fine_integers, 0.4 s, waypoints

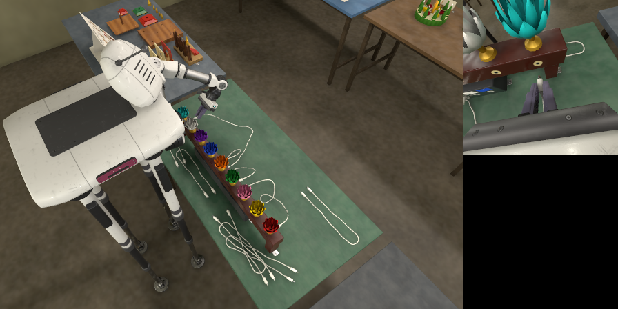R 496 226 928, -69 4 -73, 3 100 2, 10. Base. Camera -20 -858 2248, 32 47 -82, 81 -58 -2
49633,22587,92835,-284,-23826,-388,1018,0,0,0

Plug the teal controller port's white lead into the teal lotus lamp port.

49331,22838,93146,-362,-23544,-178,48,-22,0,-2
